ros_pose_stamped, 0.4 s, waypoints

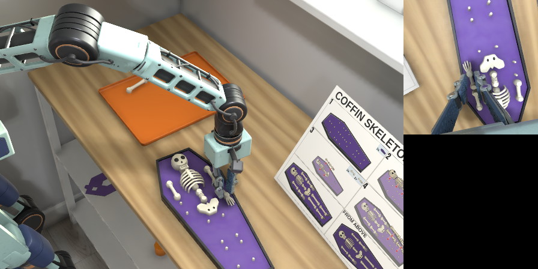R 500 -400 850, 0 0 -100, -99 13 0, 19. Base. Camera -65 -1081 1930, 41 57 -71, 81 -58 1
pose: {position: {x: 0.5004, y: -0.4001, z: 0.8498}, orientation: {x: 0.660, y: -0.751, z: 0.000, w: 0.002}}
gripper: {position: 0.0190}
base: {forward: 0.0000, left: 0.0000, turn_left: 0.000}

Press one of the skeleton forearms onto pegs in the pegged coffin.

pose: {position: {x: 0.4996, y: -0.3992, z: 0.8544}, orientation: {x: 0.660, y: -0.751, z: 0.000, w: 0.002}}
base: {forward: -0.0001, left: 0.0001, turn_left: 0.000}
